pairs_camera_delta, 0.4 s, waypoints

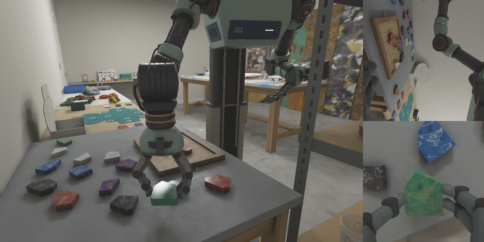R -38 151 455, 3 96 27, 100 -3 1, 49, tips 0 -33 146, 12 32 147, -12 34 147. L 344 -154 802, -95 23 -19, -18 -95 -27, 126, tips 0 75 145, 12 -74 147, -12 -74 147. Base. Camera 328, -3 -96 -27

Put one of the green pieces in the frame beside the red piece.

R: position x=+17 y=-49 z=+160 rotation rx=+0.3 ry=+2.0 rz=+0.6 grip=-14 thumb thumb_x=+0 thumb_y=+10 thumb_z=-2 index index_x=+0 index_y=-7 index_z=-1 middle middle_x=+0 middle_y=-9 middle_z=-1 | L: position x=+0 y=+0 z=+1 rotation rx=-0.1 ry=+0.0 rz=+0.0 | base forward=+0 left=+0 turn_left=+0.0
